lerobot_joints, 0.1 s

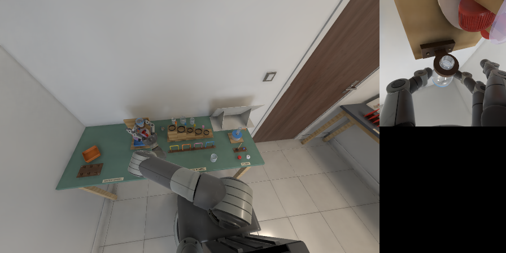R joints -61 95 -28 78 92 -130 -31, 659 419 270, 71 39 58, -40 91 -12, 46, tips 0 -36 176, 30 95 176, 0 33 178, -30 97 176. Torso joints 916. Base. Camera 15 146 998, 61 -9 -79, -14 -99 0
{"j1.pos": -60.5, "j2.pos": 95.4, "j3.pos": -28.2, "j4.pos": 78.4, "j5.pos": 91.6, "j6.pos": -130.2, "j7.pos": -31.4, "grip.pos": 30, "thumb_x.pos": 0.0, "thumb_y.pos": -36.2, "thumb_z.pos": 175.7, "index_x.pos": 30.3, "index_y.pos": 94.8, "index_z.pos": 175.9, "middle_x.pos": 0.0, "middle_y.pos": 33.2, "middle_z.pos": 177.8, "ring_x.pos": -30.3, "ring_y.pos": 96.9, "ring_z.pos": 175.9, "t1.pos": 915.7, "forward.pos": 0.0, "left.pos": 0.0, "turn_left.pos": 0.0}

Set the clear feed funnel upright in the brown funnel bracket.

{"j1.pos": -60.5, "j2.pos": 95.5, "j3.pos": -28.2, "j4.pos": 78.4, "j5.pos": 91.6, "j6.pos": -130.2, "j7.pos": -31.4, "grip.pos": 29, "thumb_x.pos": 0.0, "thumb_y.pos": -36.8, "thumb_z.pos": 175.7, "index_x.pos": 30.3, "index_y.pos": 94.5, "index_z.pos": 176.1, "middle_x.pos": 0.0, "middle_y.pos": 33.3, "middle_z.pos": 177.8, "ring_x.pos": -30.3, "ring_y.pos": 96.6, "ring_z.pos": 176.0, "t1.pos": 915.7, "forward.pos": 0.0, "left.pos": 0.0, "turn_left.pos": 0.0}
